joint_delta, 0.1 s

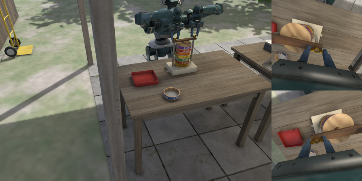R joints 120 31 -92 94 -63 101 -114, 426 -110 317, -1 0 -100, 0 100 0, 41. L joints 121 24 -93 91 -61 99 -111, 426 67 317, -1 0 -100, 0 100 0, 41. Torso joints 308. Base. Camera 1970 -870 1014, -78 21 -59, 27 96 -2

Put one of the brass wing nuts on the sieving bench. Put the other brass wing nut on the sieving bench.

R513507510486509524488494 L514507511485509526488494 B500500500
